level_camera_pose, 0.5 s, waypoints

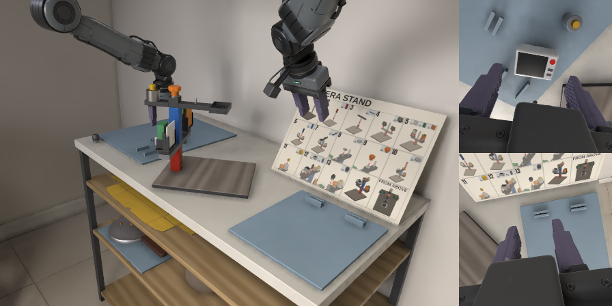R 206 234 811, 38 85 37, 69 0 -72, 43. L -212 415 1208, 0 100 -1, 93 0 -36, 83. Base. Camera 511, 2 39 92, 100 -4 0
R552558453538585537569500428043 L447604552500600499593500464083 B500500500

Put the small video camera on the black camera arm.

L447617552500600500593500464083
